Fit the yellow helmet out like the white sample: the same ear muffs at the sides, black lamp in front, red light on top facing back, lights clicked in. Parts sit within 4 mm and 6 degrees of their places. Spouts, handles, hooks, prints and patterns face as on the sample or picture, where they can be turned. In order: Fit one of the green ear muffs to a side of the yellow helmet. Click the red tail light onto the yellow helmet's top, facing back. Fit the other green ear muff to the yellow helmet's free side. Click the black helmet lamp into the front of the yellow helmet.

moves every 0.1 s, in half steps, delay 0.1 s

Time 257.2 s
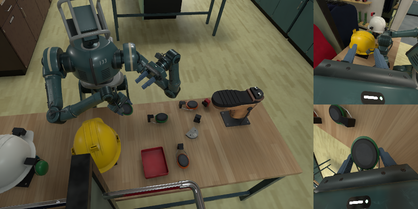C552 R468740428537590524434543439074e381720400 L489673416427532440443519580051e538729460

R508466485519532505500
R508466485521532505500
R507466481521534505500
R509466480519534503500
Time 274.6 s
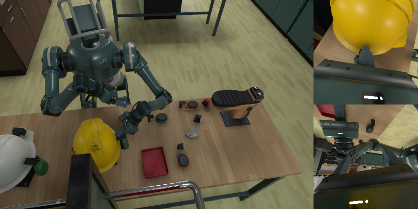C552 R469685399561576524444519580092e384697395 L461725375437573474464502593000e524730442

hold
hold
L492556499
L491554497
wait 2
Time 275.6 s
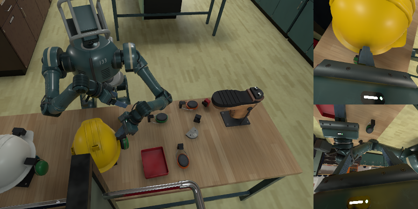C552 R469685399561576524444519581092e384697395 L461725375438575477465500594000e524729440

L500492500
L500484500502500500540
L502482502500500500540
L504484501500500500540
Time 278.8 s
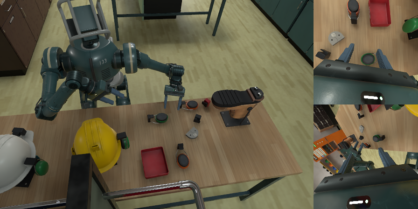C552 R465684400573567510432573503072e375703394 L539727424495583445400495503066e538732510

R498498502481484493500 L590536566504468499500e466512562
R496498501479484493500 L590536568504470499500e466514552
R496500501478484491500 L590536568504470499500
R496500501480484491500 L590534566504470499500
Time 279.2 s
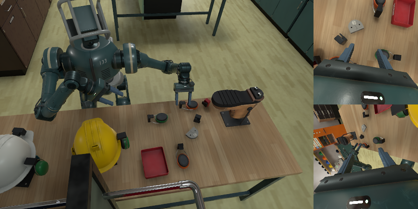C552 R465684400576565509437576484072e374704394 L557734438507584447402496481066e531735521

R496500503480484491500 L588536567506470497500
R498498502480484491500 L588536569506470497500
R496498503480484491500 L586536567504470499500
R496500501478484491500 L588536569502468500500
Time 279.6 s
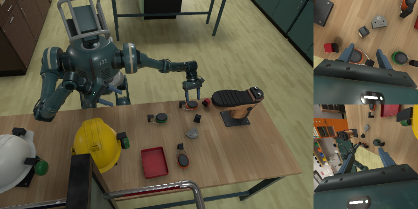C552 R464684400579561509445576466072e372707394 L576741452519586452408498460066e526738525

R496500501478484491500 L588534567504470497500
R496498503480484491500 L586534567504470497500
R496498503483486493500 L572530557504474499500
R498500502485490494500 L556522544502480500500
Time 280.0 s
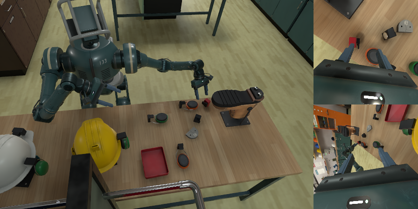C552 R463683401581558510454573449072e370709394 L593748466528587459419499442066e525738527

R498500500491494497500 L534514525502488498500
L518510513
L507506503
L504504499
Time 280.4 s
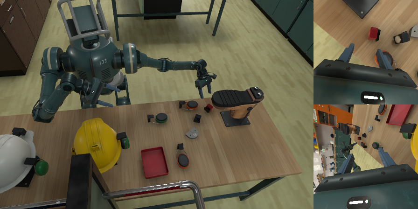C552 R463683401582557510456572445072e369709394 L598750470531587461422500438066e525737527

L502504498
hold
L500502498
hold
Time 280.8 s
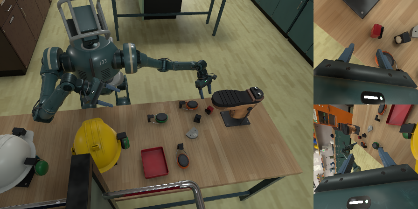C552 R463683401582557510456572446072e369709394 L598751469531587461422500438066e525738527

hold
hold
R521518503509502503500 L500500488493498495500
R541538505517504507500 L500500476486496490500
R558554509524506512500 L500504465481496485500
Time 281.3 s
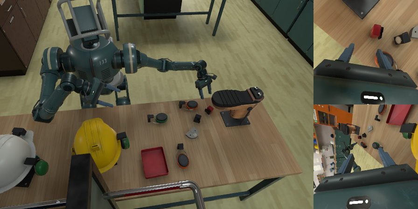C552 R466686401581558511455573449072e372710395 L598751468534585459422500437066e523740526

R562560510529508514500 L499504460479496483500
R565562512529508514500e554522518 L499502458479496481500
R564562510529508514500e552522520 L497500460479496481500
R558554509524508512500 L499500468481498485500
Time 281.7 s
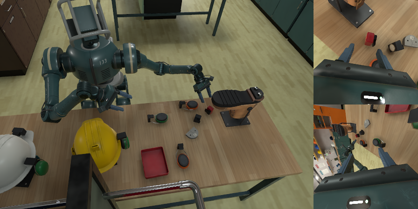C552 R479698403576562519445577466072e382714398 L598751459545573448424501435066e517747524

R544542507520506509500 L500500476486498488500
R525524504 L499502484491498493500
L500502490
R500500500500502500500 L501504496
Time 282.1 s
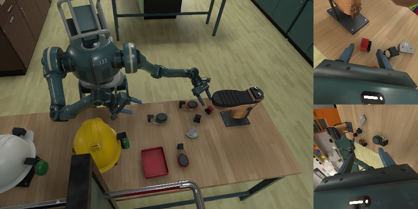C552 R486706405573564524440577477072e387715400 L598752455551565443425500434066e513750522

hold
R498500500500500500500 L502504500
hold
hold
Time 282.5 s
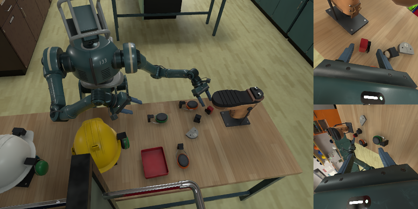C552 R486706405573564523440577477072e387715400 L598752454551565443425500434066e514750522

L500500500
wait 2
L512520486
L524540472502500498500e508510474
R502500500 L529546467
